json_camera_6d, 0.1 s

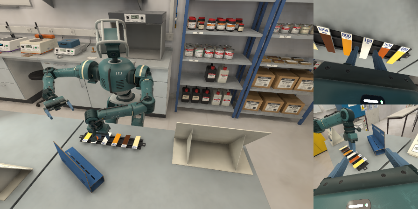R -571 49 937, 69 58 -43, -70 39 -59, 110. L -317 194 933, 3 64 77, -99 -9 12, 42. Base. Camera 751, 2 -82 -57
{"right": {"position": [-0.571, 0.049, 0.937], "rotation": [0.172, -0.716, -0.677, -0.702, 0.393, -0.594], "gripper": 0.110}, "left": {"position": [-0.317, 0.194, 0.933], "rotation": [-0.145, 0.767, -0.626, -0.989, -0.093, 0.115], "gripper": 0.042}, "base": [0.000, 0.000, 0.000]}

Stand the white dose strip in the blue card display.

{"right": {"position": [-0.571, 0.049, 0.937], "rotation": [0.173, -0.716, -0.677, -0.702, 0.393, -0.594], "gripper": 0.110}, "left": {"position": [-0.318, 0.204, 0.939], "rotation": [-0.146, 0.767, -0.625, -0.989, -0.098, 0.112], "gripper": 0.042}, "base": [0.000, 0.000, 0.000]}
